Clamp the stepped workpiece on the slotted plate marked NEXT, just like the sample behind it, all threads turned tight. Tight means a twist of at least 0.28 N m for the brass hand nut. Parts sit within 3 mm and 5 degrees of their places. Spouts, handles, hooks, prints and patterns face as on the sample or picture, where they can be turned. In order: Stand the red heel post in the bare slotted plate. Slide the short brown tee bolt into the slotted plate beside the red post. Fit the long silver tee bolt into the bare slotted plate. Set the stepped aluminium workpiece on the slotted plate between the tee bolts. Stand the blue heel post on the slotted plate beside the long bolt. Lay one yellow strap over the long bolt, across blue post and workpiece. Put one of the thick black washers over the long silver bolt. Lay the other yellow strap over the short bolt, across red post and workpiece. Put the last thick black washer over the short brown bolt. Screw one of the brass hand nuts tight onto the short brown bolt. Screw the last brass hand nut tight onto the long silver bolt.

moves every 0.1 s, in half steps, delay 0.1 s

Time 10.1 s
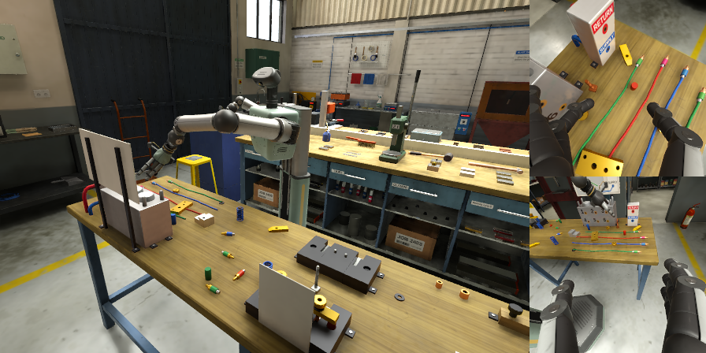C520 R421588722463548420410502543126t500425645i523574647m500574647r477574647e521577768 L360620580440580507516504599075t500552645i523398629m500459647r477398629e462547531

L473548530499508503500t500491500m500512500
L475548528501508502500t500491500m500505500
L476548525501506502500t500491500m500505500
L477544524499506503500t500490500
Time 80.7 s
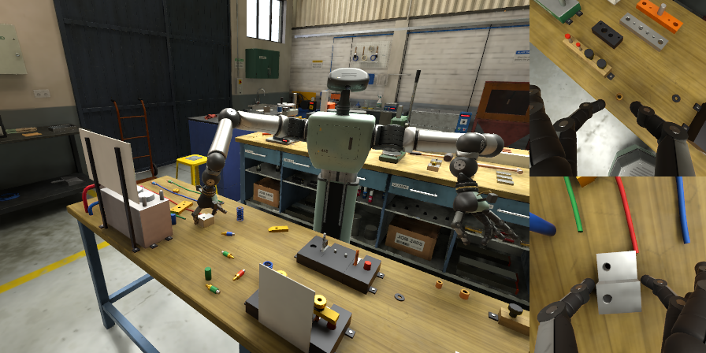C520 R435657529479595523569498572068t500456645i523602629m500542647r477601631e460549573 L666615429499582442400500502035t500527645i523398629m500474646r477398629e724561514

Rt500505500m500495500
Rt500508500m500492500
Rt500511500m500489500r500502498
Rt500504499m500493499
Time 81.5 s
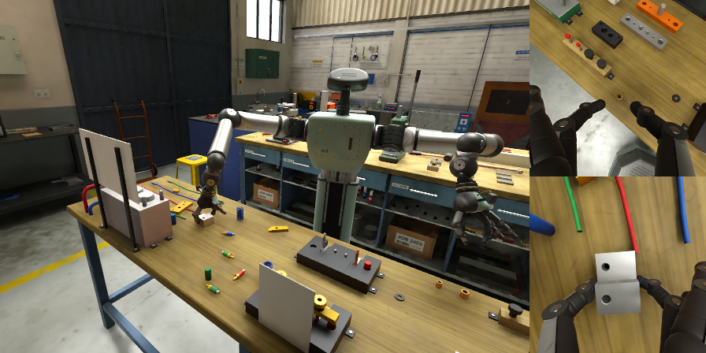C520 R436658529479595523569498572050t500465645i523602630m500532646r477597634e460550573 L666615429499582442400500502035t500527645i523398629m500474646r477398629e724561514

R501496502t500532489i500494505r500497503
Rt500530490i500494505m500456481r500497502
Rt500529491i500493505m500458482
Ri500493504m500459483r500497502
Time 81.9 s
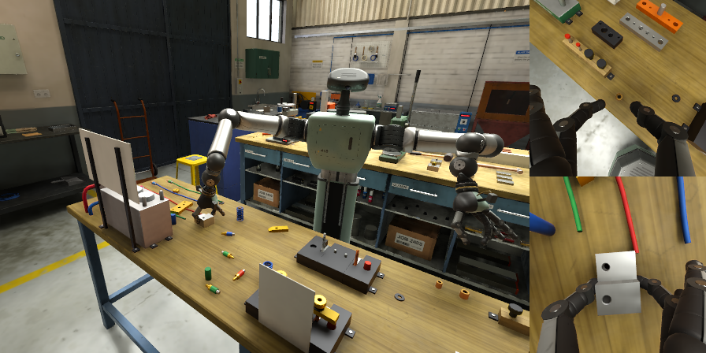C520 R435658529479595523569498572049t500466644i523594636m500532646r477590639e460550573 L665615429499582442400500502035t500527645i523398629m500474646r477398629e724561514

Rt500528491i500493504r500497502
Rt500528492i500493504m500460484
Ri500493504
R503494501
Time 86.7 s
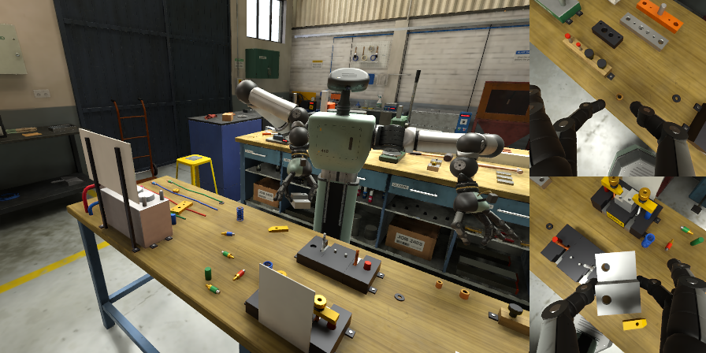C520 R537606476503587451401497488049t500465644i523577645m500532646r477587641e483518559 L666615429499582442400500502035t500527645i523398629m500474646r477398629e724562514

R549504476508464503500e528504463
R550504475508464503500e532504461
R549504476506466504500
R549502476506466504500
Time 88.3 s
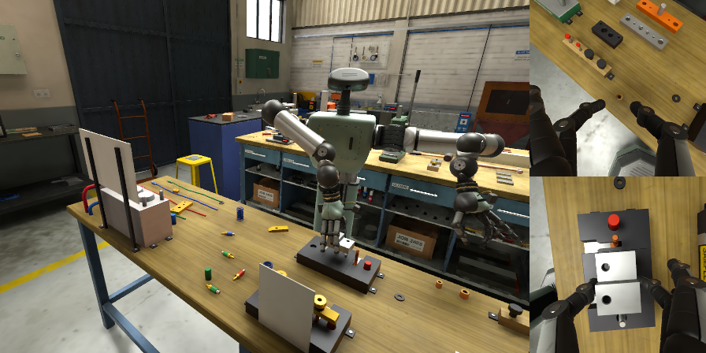C520 R570638458523595479439498421049t500465644i523577645m500532646r477587641e511535528 L666615429499582442400500502035t500527645i523398629m500474646r477398629e724561514

R499506503
R499502503
hold
hold
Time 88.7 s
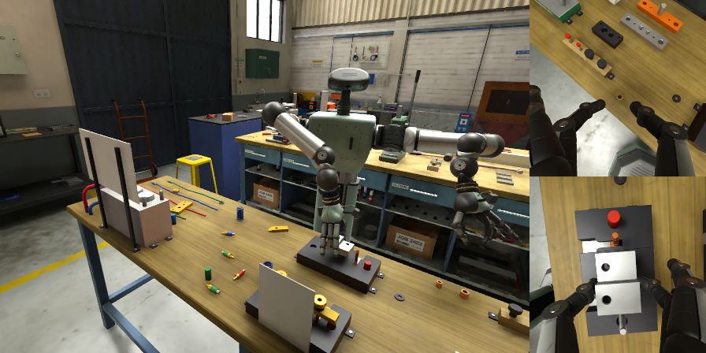C520 R570640458523595480439498420049t500465644i523577645m500532646r477587641e511537527 L666615429499582442400500502035t500527645i523398629m500474646r477398629e724561514

hold
hold
R497496503
R495498504
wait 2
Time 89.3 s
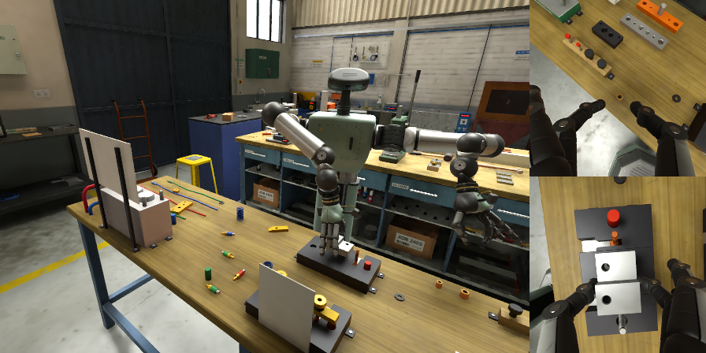C520 R570640458523595480439498421049t500465644i523577645m500532646r477587641e511537527 L666615429499582442400500502035t500527645i523398629m500474646r477398629e724561514

hold
R501506502
R500518500502498499500
R498518501
R498510501
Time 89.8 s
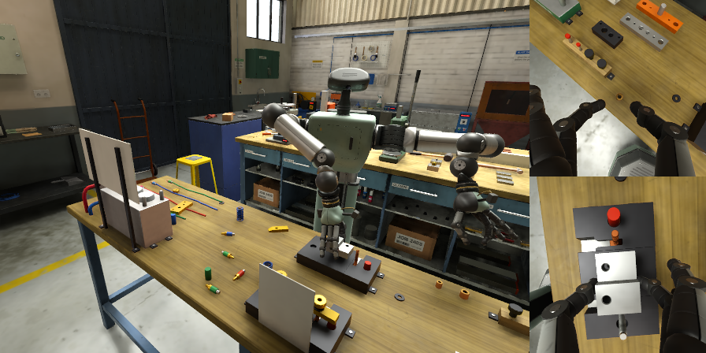C520 R570643458524595481440499420049t500465644i523577645m500532646r477587641e511539526 L666615429499582442400500502035t500527645i523398629m500474646r477398629e724561514

R499508503
R498510505
R497510503
R499508503
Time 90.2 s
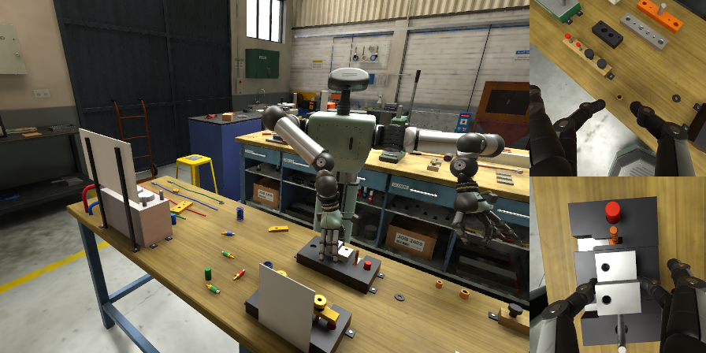C520 R570646457524595481440499420049t500465644i523577645m500532646r477587641e511541525 L666615429499582442400500502035t500527645i523398629m500474646r477398629e724561514

hold
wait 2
R499500503t500514497m500479495
Rt500499500m500499500
Rm500501500
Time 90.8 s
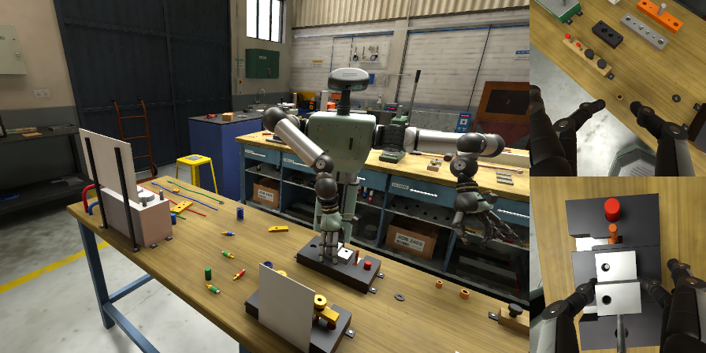C520 R570647457524595481440499420051t500465644i523577645m500533647r477587641e511542525 L666615429499582442400500502035t500527645i523398629m500474646r477398629e724561514

hold
Rt500499500
Rm500501500
Rt500495500i500502499m500504500r500501499
Rt500491500i500513493m500509500r500508494
Rt500492500i500516491m500507500r500509493
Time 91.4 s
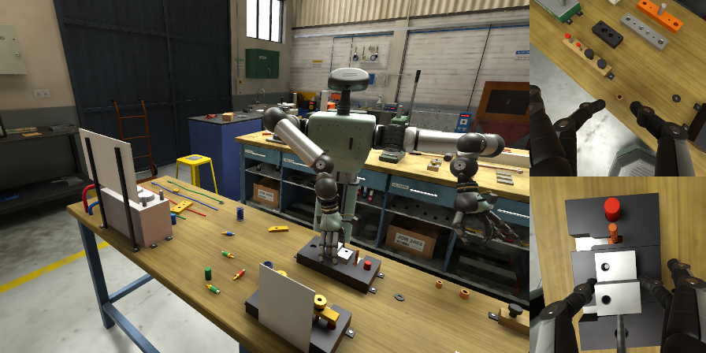C520 R570647457524595481440499420056t500462645i523577645m500536646r477587641e512542525 L666615429499582442400500502035t500527645i523398629m500474646r477398629e724561514

Rt500496500i500516490r500511492
Ri500513491r500509493
Ri500510492r500507495
R499486503
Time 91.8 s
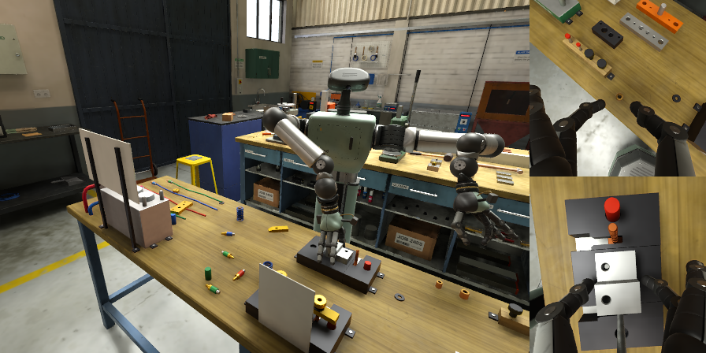C520 R570648457524595481440499420069t500456645i523596635m500542646r477599633e512542525 L666615429499582442400500502035t500527645i523398629m500474646r477398629e724561514

R500468504i500504497
R490444508498504501500r500501499
R477422514497510499500r500502498
R457418522495518498500t500504500m500496500
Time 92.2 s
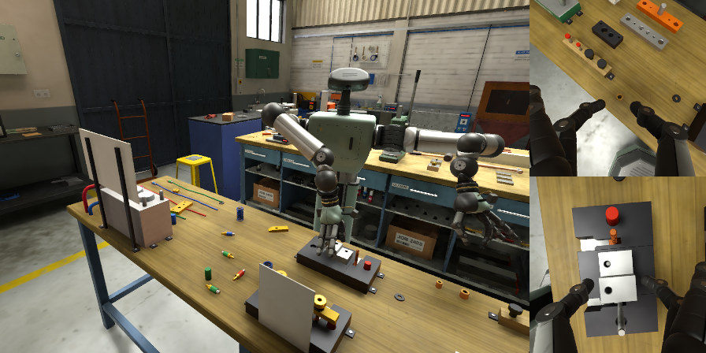C520 R569639458523595479438498421069t500456645i523603629m500542646r477601631e510538527 L666616429499582442400500502035t500527645i523398629m500474646r477398629e724561514

R433432532493526499500t500507500m500493500
R416450537490532497500t500510500m500490500r500502498
R410464539488534498500t500512500m500489500
R408474540488536498500t500512500m500489500e434482561
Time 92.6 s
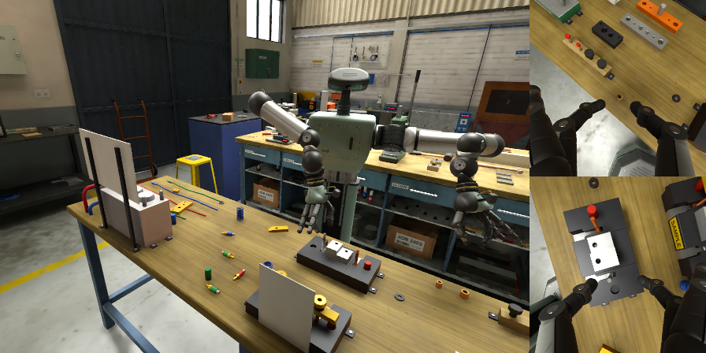C520 R553625464519593469423495436054t500462645i523603629m500535647r477600631e497528538 L666615429499582442400500502035t500527645i523398629m500474646r477398629e724561514

R411478541490536497500t500504500m500493499r500502498e441486563
R411476541490536497500t500515496i500497502m500477493r500499500
R409476541490536497500t500502500i500499500m500499500r500503498
R411478541488536498500t500504500m500497500
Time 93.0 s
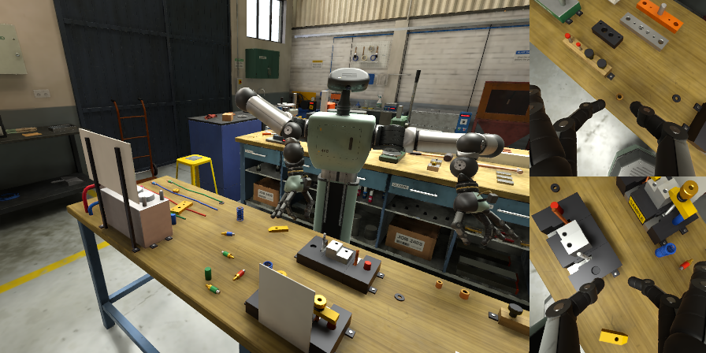C520 R534620473511590457408492461026t500474644i523601631m500518644r477598633e482525553 L666615429499582442400500502035t500527645i523398629m500474646r477398629e724561514

R408480540489536500500t500498501i500502498m500509503r500504496
R410482539491536499500t500499501i500501499r500504496e463500563
R411484541493536499500m500504501e460514562
R411488541491536499500r500502498e458530560
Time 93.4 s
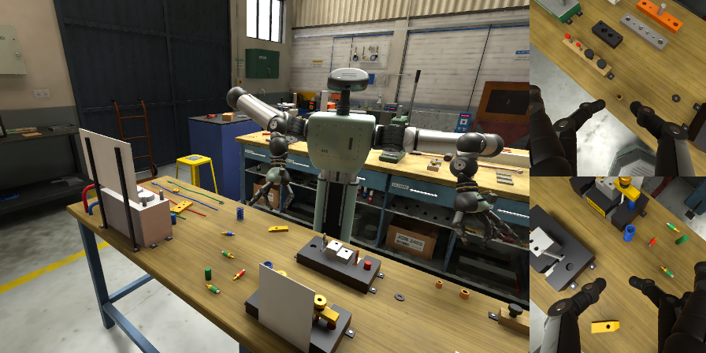C520 R514616481499586449401491488033t500474644i523602629m500525646r477599632e471525569 L666615429499582442400500502035t500527645i523398629m500474646r477398629e724561514

R409492541491536499500
R408494540493538499500i500500501
R408498540493538499500e473530550
R411502541496536500500i500501500r500503498e473540545
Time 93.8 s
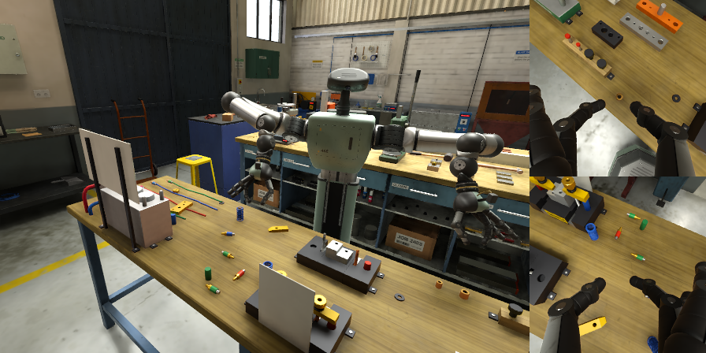C520 R494614489485583446402493517034t500473645i523603629m500525646r477598633e463531583 L666615429499582442400500502035t500527645i523398629m500474646r477398629e724562514

R407506542496538500500e479534543
R408508540496538500500r500504496
R410510539496538502500r500503497
R408516540496538502500
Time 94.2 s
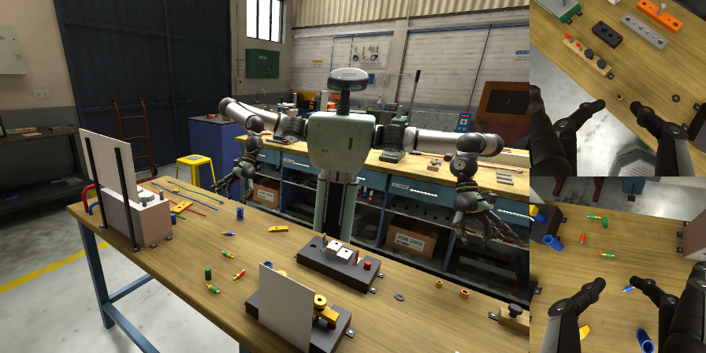C520 R473616498470581450410494544034t500473645i523602630m500525646r477601631e458539594 L666615429499582442400500502035t500527645i523398629m500474646r477398629e724561514

R408520540498538501500
R410522539500538500500e495514515
R410524539498538501500e496512512
R410526539497538499500e496514512
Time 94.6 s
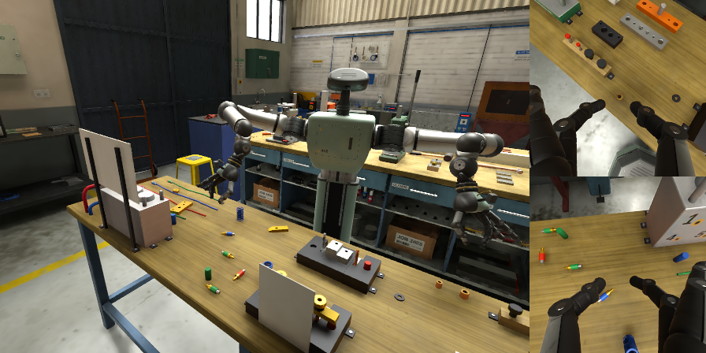C520 R452621506457580459427495568034t500473645i523602630m500525646r477602629e456544600 L666615429499582442400500502035t500527645i523398629m500474646r477398629e724561514

R410530539499538498500
R409530537500538500500
R409530537500538500500
R409530537500538500500e495522489
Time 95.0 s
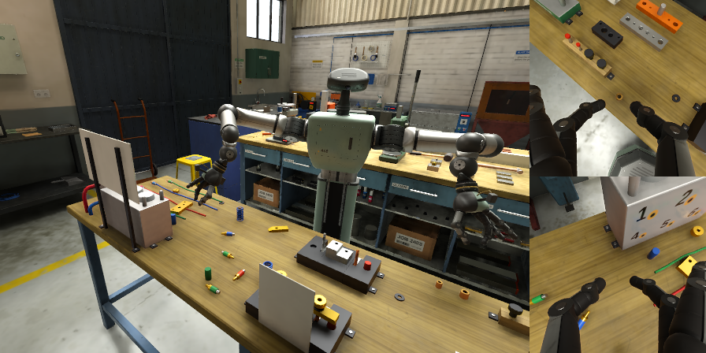C520 R432628514447581473450496586034t500473645i523602630m500525646r477602629e455548602 L666615429499582442400500502035t500527645i523398629m500474646r477398629e724561514

R411530536500538500500
R416528537500536500500
R421526534500532500500
R438526528500526500500
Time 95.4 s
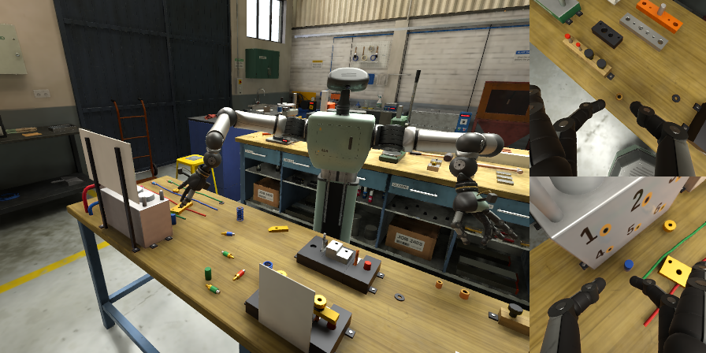C520 R412635522443581489476496597034t500473645i523602630m500525646r477602629e454552600 L665615429499582442400500502035t500527645i523398629m500474646r477398629e724561514

R459526517500516500500
R480522508500508500500e499518487
R493518505500504500500
R500514504
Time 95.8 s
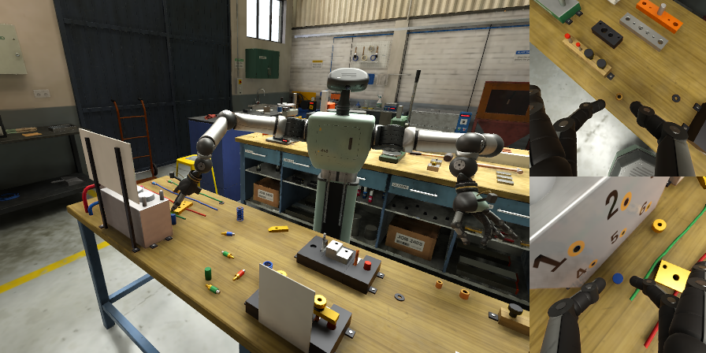C520 R404641526442582496487496599034t500473645i523602630m500525646r477602629e454555597 L665615429499582442400500502035t500527645i523398629m500474646r477398629e724561514

R501508502
hold
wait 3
R503498501
hold
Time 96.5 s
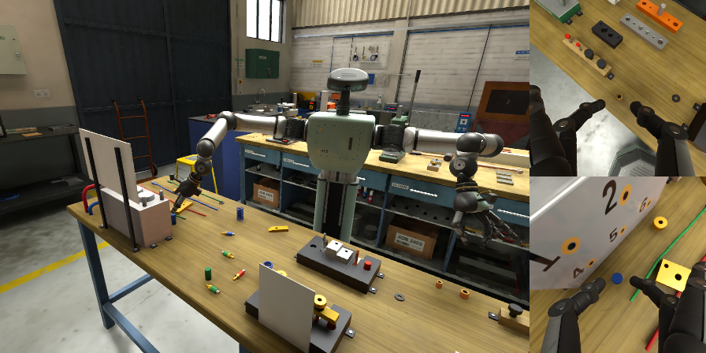C520 R404642526442582496487496599034t500473645i523602630m500525646r477602629e454556596 L665615429499582442400500502035t500527645i523398629m500474646r477398629e724562514

R503500501
hold
hold
hold
